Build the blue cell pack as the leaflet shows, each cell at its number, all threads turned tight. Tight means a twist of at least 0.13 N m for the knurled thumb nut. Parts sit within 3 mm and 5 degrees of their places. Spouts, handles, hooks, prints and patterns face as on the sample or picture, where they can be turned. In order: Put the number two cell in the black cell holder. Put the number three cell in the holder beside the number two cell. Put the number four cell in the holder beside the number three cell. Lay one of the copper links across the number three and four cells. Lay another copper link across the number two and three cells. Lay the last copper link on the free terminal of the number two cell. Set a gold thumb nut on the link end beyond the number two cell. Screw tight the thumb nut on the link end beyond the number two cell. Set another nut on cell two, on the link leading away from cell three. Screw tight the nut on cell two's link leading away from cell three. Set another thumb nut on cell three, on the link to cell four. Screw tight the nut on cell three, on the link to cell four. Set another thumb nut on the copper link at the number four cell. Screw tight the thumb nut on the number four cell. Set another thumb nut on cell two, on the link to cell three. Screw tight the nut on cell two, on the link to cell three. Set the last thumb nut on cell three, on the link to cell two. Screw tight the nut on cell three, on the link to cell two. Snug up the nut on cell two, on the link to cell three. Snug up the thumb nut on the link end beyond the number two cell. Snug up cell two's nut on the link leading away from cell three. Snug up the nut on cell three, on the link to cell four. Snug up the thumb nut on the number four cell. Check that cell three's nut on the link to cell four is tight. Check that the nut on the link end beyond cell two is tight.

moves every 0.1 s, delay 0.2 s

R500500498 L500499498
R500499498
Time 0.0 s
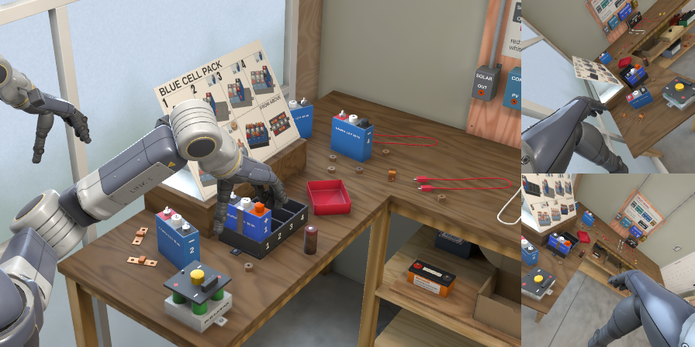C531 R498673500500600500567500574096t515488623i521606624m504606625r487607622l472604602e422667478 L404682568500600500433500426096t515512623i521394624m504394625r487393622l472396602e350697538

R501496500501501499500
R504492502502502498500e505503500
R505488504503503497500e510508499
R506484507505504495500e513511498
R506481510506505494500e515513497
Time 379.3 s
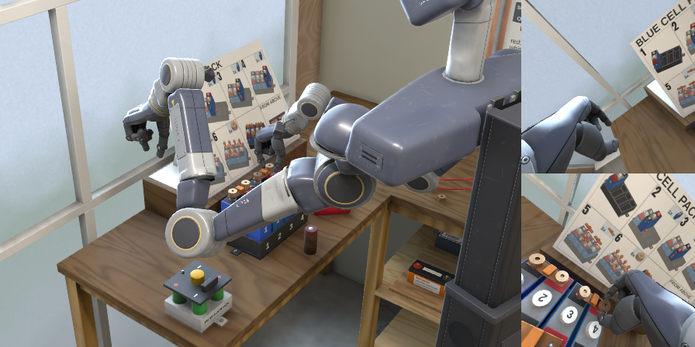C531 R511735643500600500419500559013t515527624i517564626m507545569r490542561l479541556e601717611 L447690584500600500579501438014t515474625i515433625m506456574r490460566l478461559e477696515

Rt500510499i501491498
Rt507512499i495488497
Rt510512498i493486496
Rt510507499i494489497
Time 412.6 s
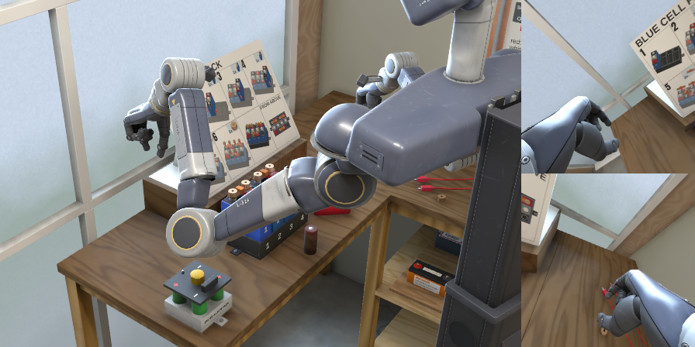C531 R581737713500600499455500589017t515525624i515569625m506544574r490540566l478539559e626712624 L448690584500600500579501438014t515474625i515433625m506456574r490460566l478461559e477696515

R524533508500506500500
R513529504500505499500
R505521501
R501511499501501500500
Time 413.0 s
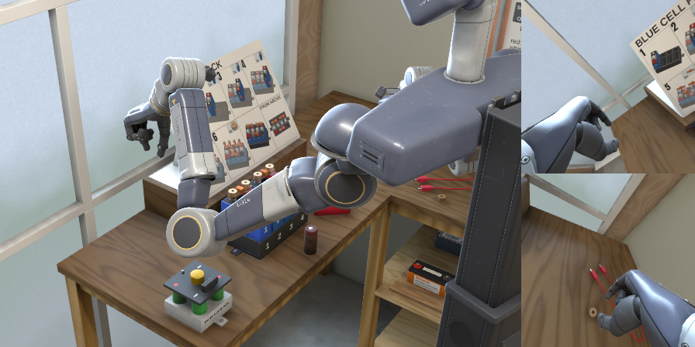C531 R599751720499600499466500594017t515525624i515569625m506544574r490540566l478539559e630714622 L448690584499600500579501438014t515474625i515433625m506456574r490460566l478461559e477696515

R500504498
hold
hold
hold
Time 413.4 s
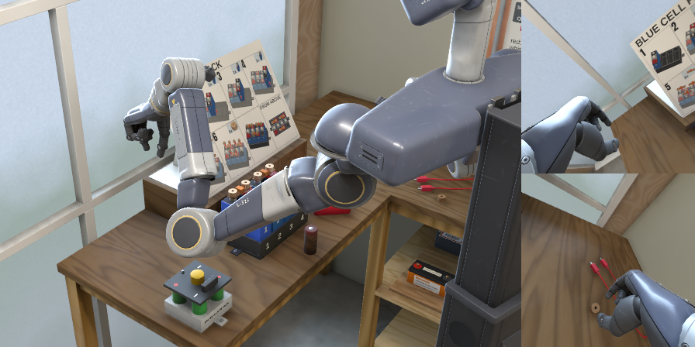C531 R601757720500600500469500595017t515525624i515569625m506544574r490540566l478539560e630715621 L448690584500600500579501438014t515474625i515433625m506456574r490460566l478461559e477696515

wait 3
R501500499
R501504500
R500510500
R499514500500501500500
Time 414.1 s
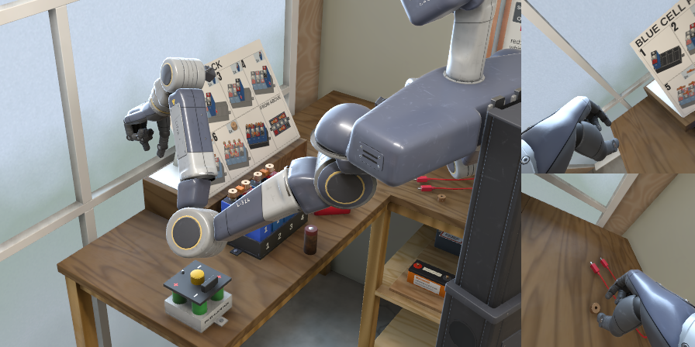C531 R601757720500600500469500595017t515525624i515569625m506544574r490540566l478539560e630715621 L448690584500600500579501438014t515474625i515433625m506456574r490460566l478461559e477696515

R499517500
R500515499
R500512499
R500508499
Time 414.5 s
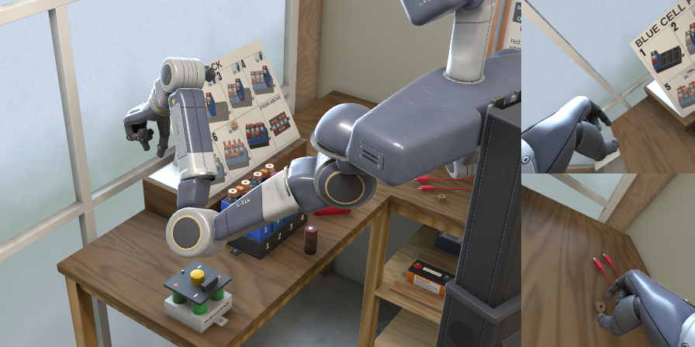C531 R600764721500600500470500595017t515525624i515569625m506544574r490540566l478539560e629715621 L448690584500600500579501438014t515474625i515433625m506456574r490460566l478461559e477696515

R500505499
hold
R501500499
hold
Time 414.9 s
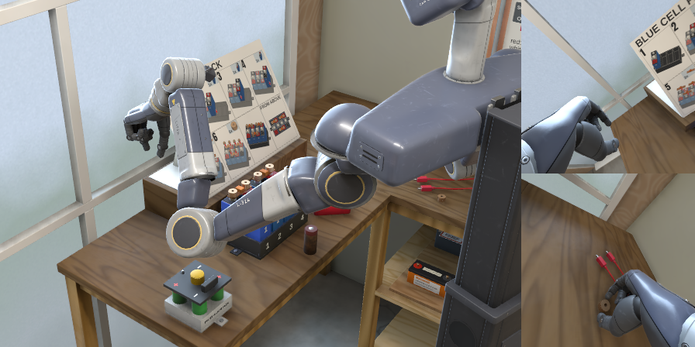C531 R600768720500600500470500595017t515525624i515569625m506544574r490540566l478539560e628715621 L448690584500600500579501438014t515474625i515433625m506456574r490460566l478461559e477696515

hold
Rt500505500i500497500
hold
Ri500497500
Rt500504500i500496500
hold
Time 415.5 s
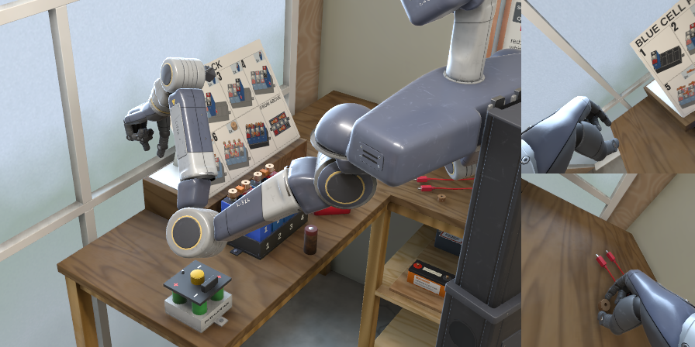C531 R600768721500600500470500595012t515529624i515567625m506544574r490540566l478539560e628716621 L448690584500600500579501438014t515474625i515433625m506456574r490460566l478461559e477696515

Rt500503500i500496500
Rt500500499i500499500
Rt500504499i500495499m500500499r500500499l501501499
Rt501509497i502491497m500500497r500500497l501500497
hold
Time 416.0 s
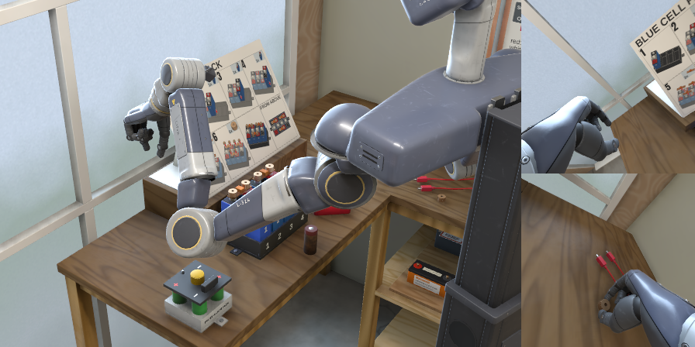C531 R600768721500600500470500595009t515530624i515564626m506544574r490540566l478539559e628715621 L448690584500600500579501438014t515474625i515433625m506456574r490460566l478461559e477696515

Rt501510498i502491498m500500497r500500497l501500497
Ri501491498m500500497r500500497l501500497
Rm500500497
Ri501490497m500500497r499500497l500500498
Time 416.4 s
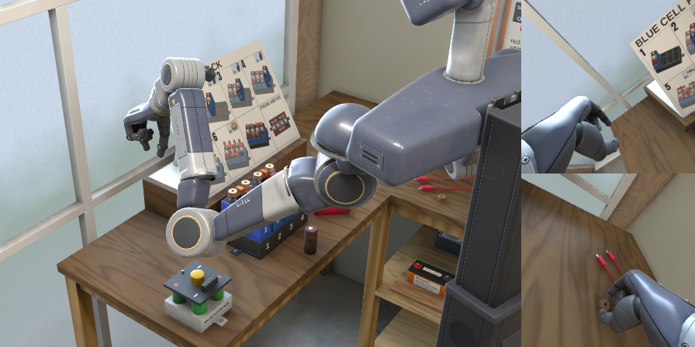C531 R600768721500600500470500595007t515532624i516563625m506544571r491540563l479539557e628716621 L448690584500600500579501438014t515474625i515433625m506456574r490460566l478461559e477696515

Rt501510497m500500497r499500497l500500498
R500497499m500500497
R500494499m500500497r500501497l500501498
R501490499e504498503
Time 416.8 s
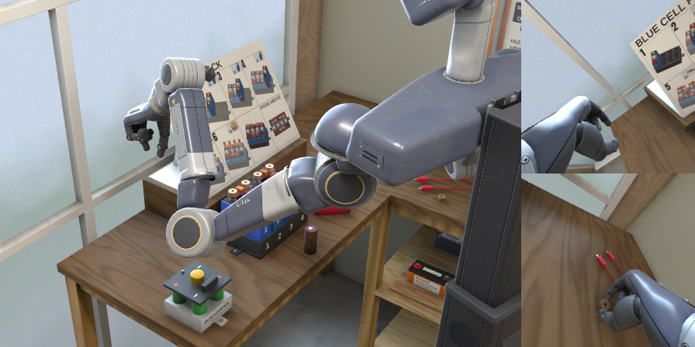C531 R600768721500600500470500595007t515532624i516563625m506544567r490540559l479539553e628716621 L448690584500600500579501438014t515474625i515433625m506456574r490460566l478461559e477696515

R501485499m500500497
R500476498500499500500
R498467496m500501498r500501499l500501499
R494460492500498500500
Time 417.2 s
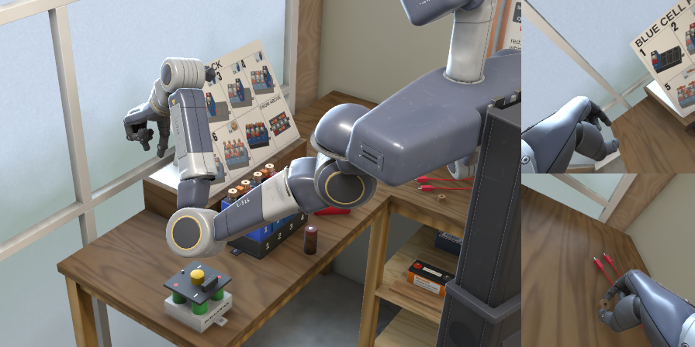C531 R600764721500600500470500595007t516532624i516563625m507544564r490541557l479540552e630715621 L448690584500600500579501438014t515474625i515433625m506456574r490460566l478461559e477696515

R488456485500496500500
R482458476500495500500r499502499l500501500
R476464469499494500500
R472472464499494500500
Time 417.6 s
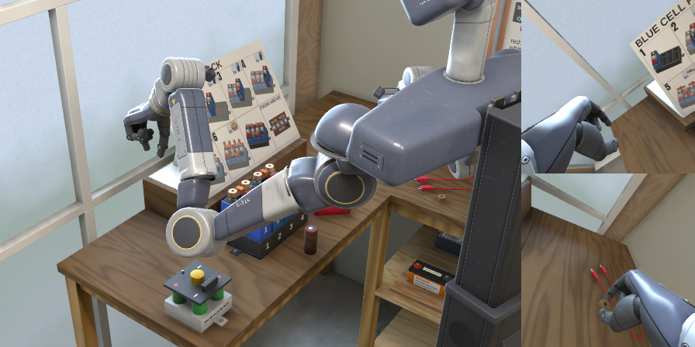C531 R596745716500600501465499594007t516532624i516563625m507545562r490542556l478541551e630715621 L448690584500600500579501438014t515474625i515433625m506456574r490460566l478461559e477696515

R469480460499494500500
R467486458499493500500
R467490457500493500500
R466492457500494500500e495508489
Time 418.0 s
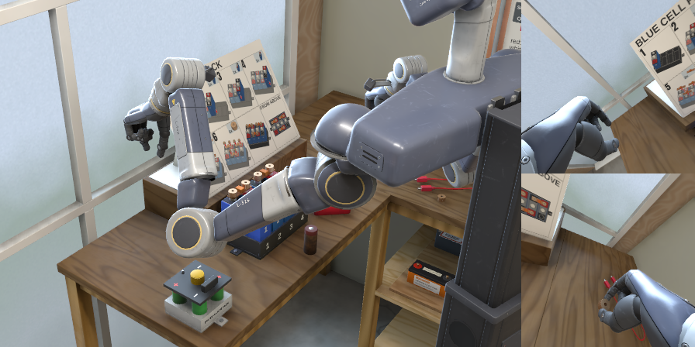C531 R584734700500600500457500590007t516532624i516563625m507545562r489543556l478542551e628718617 L448690584500600500579501438014t515474625i515433625m506456574r490460566l478461559e477696515

R467492458499494500500
R467492458499493500500
R467493457499493500500
R467492457500494500500
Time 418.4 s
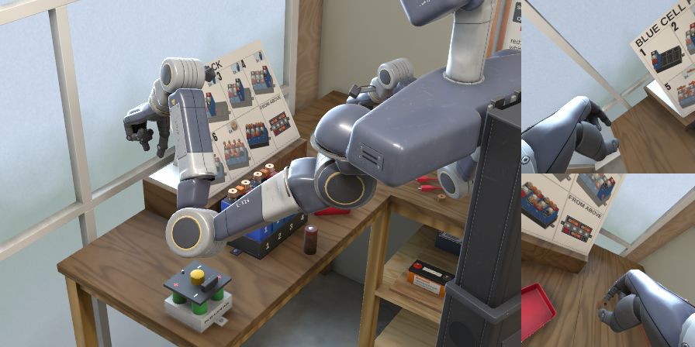C531 R569731682500600500449500586007t516532624i516563625m507545562r489543556l478542551e626722612 L448690584500600500579501438014t515474625i515433625m506456574r490460566l478461559e477696515

R467492458500494500500
R467492458499493500500
R467493458499493501500
R468492458500494501500
